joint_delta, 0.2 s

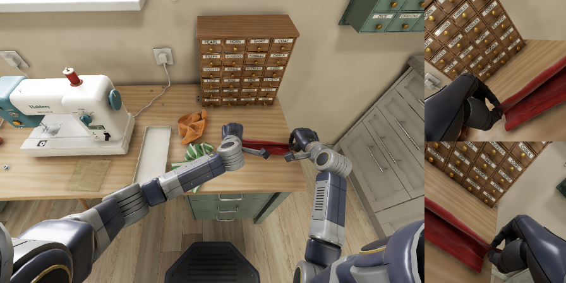R joints 72 6 -52 96 27 -48 -26, 524 -316 285, 32 0 -95, 95 0 32, 0, tips 16 38 122, 17 53 123, 6 45 63, -10 43 56, -22 42 51. L joints -4 34 -62 74 -19 -62 67, 545 -94 285, 32 -5 -95, -94 14 -32, 0, tips 16 -39 123, 16 -54 124, 7 -45 63, -10 -43 56, -22 -42 51. Torso joints 586. Base. Head 0 55. Camera 105 -1 904, 57 0 -82, 0 -100 0

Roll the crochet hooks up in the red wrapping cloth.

R523464510507524511440500t502511496i501490495m500500500r500500500l501499501 L507478491512465506518500t501487495i502512495m500500500r500500500l500500500 B500500500
